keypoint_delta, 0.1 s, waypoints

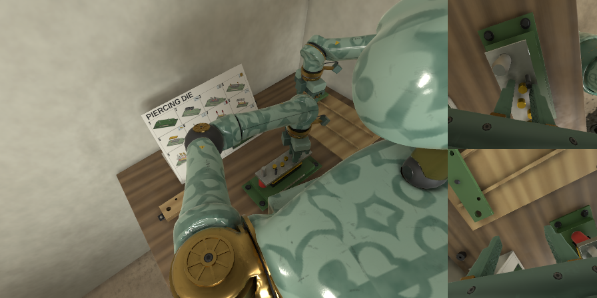R 231 625 668, 0 100 0, 37 0 -93, 68. L 160 675 470, 0 100 -2, 8 -2 -100, 24. Base. Camera 779, -9 79 61, 99 12 0

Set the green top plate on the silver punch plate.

R500500500500500505502500496 L490490498501501504501500504 B500500500
